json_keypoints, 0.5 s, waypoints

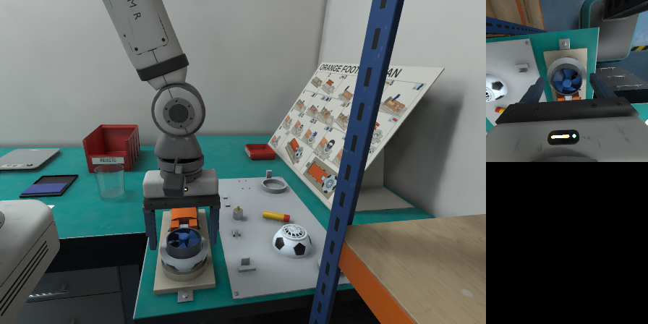R 60 -352 65, 0 0 -100, -1 100 0, 89. Base. Camera -334 -360 359, 91 -20 -36, -20 -98 5
{"arm": {"points": [59.6, -351.2, 185.4, 60.1, -406.3, 65.6, 59.1, -296.9, 65.3]}, "base": [0.0, 0.0, 0.000]}

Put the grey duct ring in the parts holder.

{"arm": {"points": [59.4, -351.4, 184.4, 59.4, -386.1, 64.4, 59.4, -316.7, 64.4]}, "base": [0.0, 0.0, -0.001]}
